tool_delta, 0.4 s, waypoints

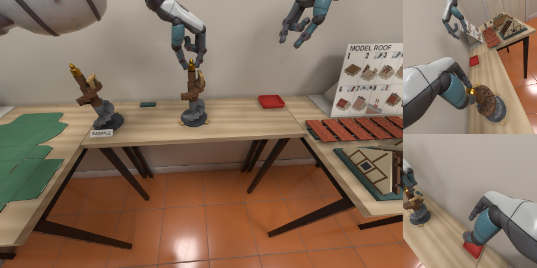R 303 126 553, -27 96 -12, -40 0 92, 22, tips 21 28 153, 23 88 155, 9 54 93. L -34 185 504, 2 100 2, -93 3 -35, 9, tips 21 -37 153, 24 -77 154, 9 -55 79. Base. Camera 431, 0 73 68, 100 0 0

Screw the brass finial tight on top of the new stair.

R500500500500500500500t500501500i500500500m500501499 L503499501500504581491t502485496i502513496m500500500
